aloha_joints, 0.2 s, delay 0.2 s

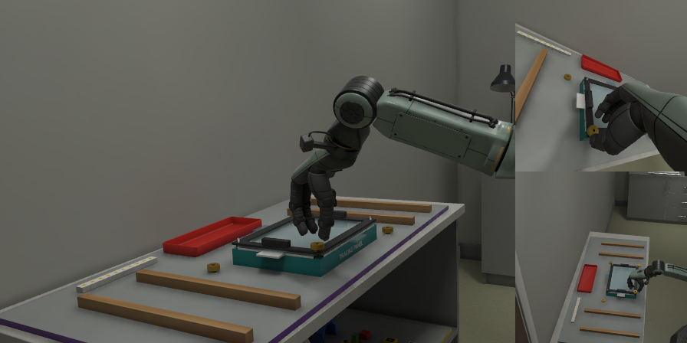R joints 9 8 103 -24 -82 39, 590 -159 103, 0 0 -100, 63 -78 0, 34, tips 19 30 149, 31 82 150, 8 83 150, -13 49 79. Torso joints 709. Base. Camera 454 878 370, 22 -96 -15, -97 -22 -6
[0.159, 0.133, 1.804, -0.425, -1.438, 0.681, 0.29, 0.019, 0.030, 0.149, 0.031, 0.082, 0.150, 0.008, 0.083, 0.150, -0.013, 0.049, 0.079, 0.709, 0.000, 0.000, 0.000]

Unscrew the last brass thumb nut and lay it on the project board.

[0.160, 0.119, 1.754, -0.428, -1.378, 0.707, 0.28, 0.019, 0.031, 0.149, 0.031, 0.081, 0.150, 0.008, 0.082, 0.150, -0.013, 0.049, 0.079, 0.709, 0.000, 0.000, 0.000]
